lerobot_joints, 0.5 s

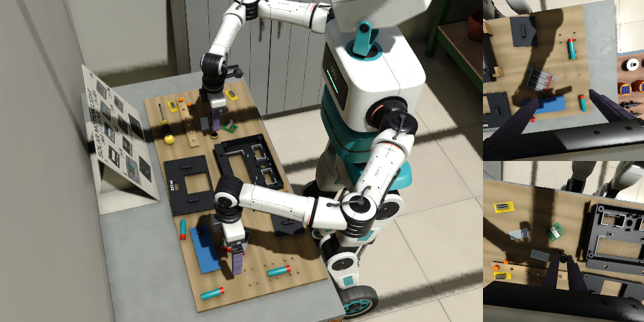R joints 90 34 -93 96 -91 87 -122, 478 -144 940, 1 0 -100, -8 100 0, 19. L joints 93 54 -90 80 -89 93 -149, 526 365 984, 0 0 -100, -8 100 0, 128. Torso joints 391. Base. Camera 665 1165 2312, -13 -63 -76, -98 20 0
{"right_j1.pos": 90.0, "right_j2.pos": 34.3, "right_j3.pos": -93.0, "right_j4.pos": 96.2, "right_j5.pos": -90.6, "right_j6.pos": 86.7, "right_j7.pos": -122.4, "right_grip.pos": 15, "left_j1.pos": 93.1, "left_j2.pos": 54.0, "left_j3.pos": -89.9, "left_j4.pos": 80.4, "left_j5.pos": -88.6, "left_j6.pos": 92.9, "left_j7.pos": -149.2, "left_grip.pos": 100, "t1.pos": 391.3, "forward.pos": 0.0, "left.pos": 0.0, "turn_left.pos": 0.0}

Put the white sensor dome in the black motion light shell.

{"right_j1.pos": 91.1, "right_j2.pos": 24.3, "right_j3.pos": -91.5, "right_j4.pos": 104.3, "right_j5.pos": -89.1, "right_j6.pos": 88.8, "right_j7.pos": -104.3, "right_grip.pos": 12, "left_j1.pos": 93.5, "left_j2.pos": 54.0, "left_j3.pos": -90.5, "left_j4.pos": 80.3, "left_j5.pos": -88.4, "left_j6.pos": 92.5, "left_j7.pos": -149.3, "left_grip.pos": 100, "t1.pos": 392.2, "forward.pos": -0.2, "left.pos": 0.0, "turn_left.pos": 0.0}
